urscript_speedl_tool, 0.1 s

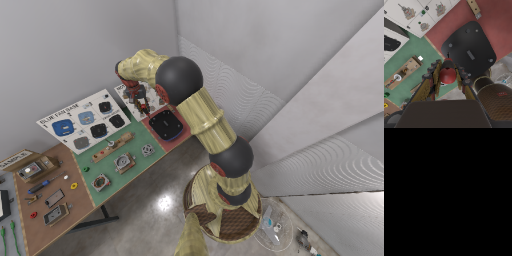R -296 650 508, 0 100 0, 100 0 8, 30. Camera 1704, 0 87 50, 100 0 0

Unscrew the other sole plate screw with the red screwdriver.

speedl(in_tool([0.000, -0.006, -0.003, 0.03, -0.02, 2.28]), a=5)
rq_move(253)
